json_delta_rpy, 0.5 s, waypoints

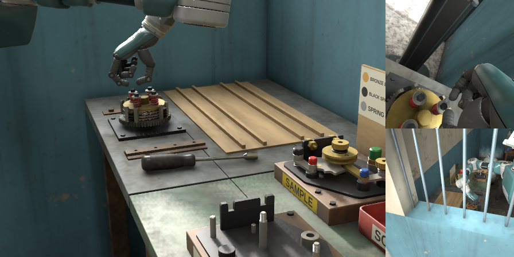R 315 -69 89, 0 0 -100, -91 42 0, 6, tips 17 32 106, 18 62 108, 6 43 74, -10 40 66, -21 39 59. Base. Camera -208 -1208 411, 49 81 -33, 85 -52 -3

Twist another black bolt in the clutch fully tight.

{"arm": {"position": {"x": -2.0, "y": 0.0, "z": -5.1}, "rotation": {"roll": -0.3, "pitch": -0.1, "yaw": 1.6}, "thumb": {"thumb_x": -0.5, "thumb_y": -0.6, "thumb_z": 0.1}, "index": {"index_x": 0.1, "index_y": -0.1, "index_z": 0.2}, "middle": {"middle_x": -0.3, "middle_y": 0.2, "middle_z": -0.5}, "ring": {"ring_x": 0.0, "ring_y": 0.1, "ring_z": -0.1}, "little": {"little_x": 0.2, "little_y": 0.0, "little_z": 0.0}}}
